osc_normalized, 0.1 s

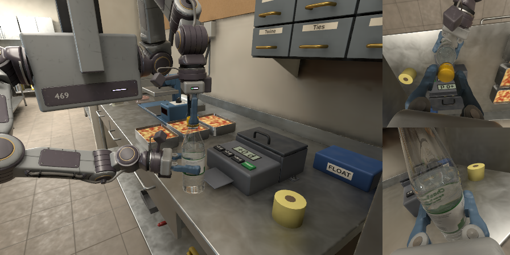R 338 193 986, 46 88 -12, 89 -46 0, 58. L 337 189 1123, -1 0 -100, -94 35 1, 30. Base. Camera 779 -72 1283, -81 47 -35, 51 86 -2

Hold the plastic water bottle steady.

[0.000, 0.000, 0.000, 0.000, 0.000, 0.000, -0.48, 0.000, 0.000, 0.000, 0.003, -0.001, -0.300, 0.99, 0.000, 0.000, 0.000]
